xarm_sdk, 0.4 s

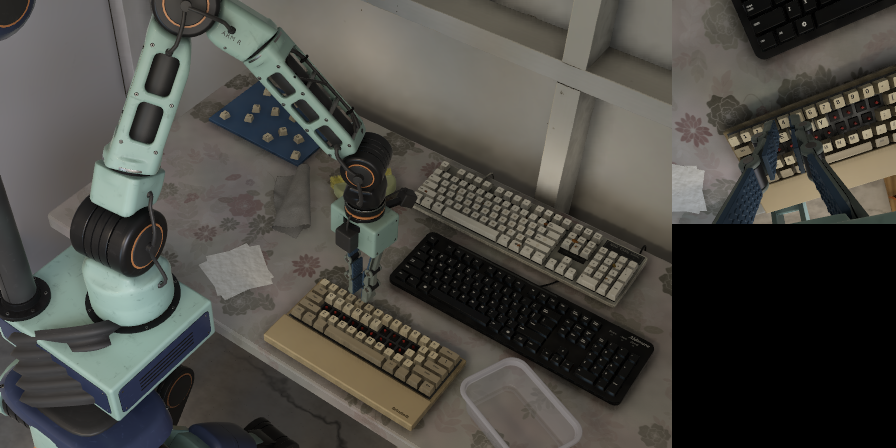R 313 -244 68, 0 0 -100, -11 -99 0, 17. Base. Camera -599 -873 1332, 56 42 -71, 60 -80 0
arm.set_servo_cartesian([313.1, -243.8, 68.0, -179.8, -0.1, -6.4])
arm.set_gripper_position(102)
base.move(0.0, 0.0, 0.0)

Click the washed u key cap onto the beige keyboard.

arm.set_servo_cartesian([386.2, -152.3, 77.5, -180.0, 0.1, -27.5])
arm.set_gripper_position(142)
base.move(-0.2, -0.2, 0.0)
